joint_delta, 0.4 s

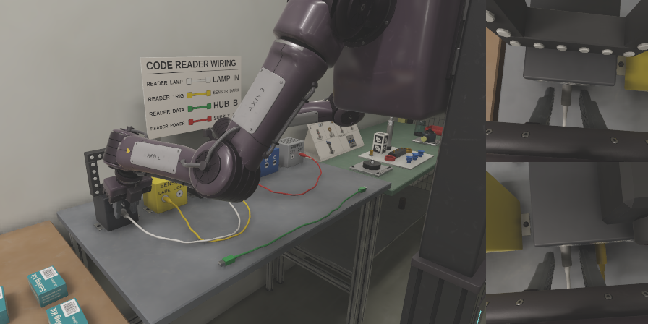R joints 39 -4 -56 56 -24 -65 77, 582 78 56, 41 0 -91, 1 -100 0, 34. L joints 13 27 1 75 -48 -53 46, 580 372 57, 41 0 -91, 1 -100 0, 34. Torso joints 864. Base. Camera -233 684 476, 70 -64 -32, -68 -74 0

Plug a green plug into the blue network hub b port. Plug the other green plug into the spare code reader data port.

R400582532721491364565500 L391475571670448414619500
